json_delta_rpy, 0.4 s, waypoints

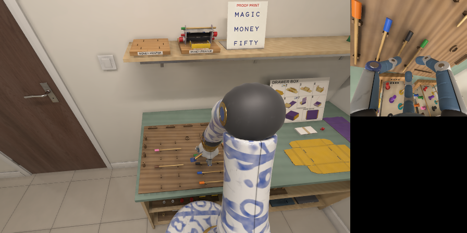R 449 -28 884, 29 -11 -95, 96 5 29, 36, tips 0 -26 147, 23 13 147, -23 13 147. Base. Head -2 43. Camera 23 149 1563, 73 -2 -68, -3 -100 0

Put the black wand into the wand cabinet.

{"arm": {"position": {"x": -1.2, "y": 42.7, "z": -13.1}, "rotation": {"roll": -12.3, "pitch": -1.4, "yaw": -2.7}, "grip": 0.26, "thumb": {"thumb_x": 0.0, "thumb_y": -0.5, "thumb_z": -0.7}, "index": {"index_x": -0.1, "index_y": 0.0, "index_z": 0.0}, "middle": {"middle_x": -0.3, "middle_y": 0.1, "middle_z": 0.1}}, "base": {"forward": -0.1, "left": -0.1, "turn_left": 0.0}, "head": {"pan": -0.1, "tilt": 0.0}}
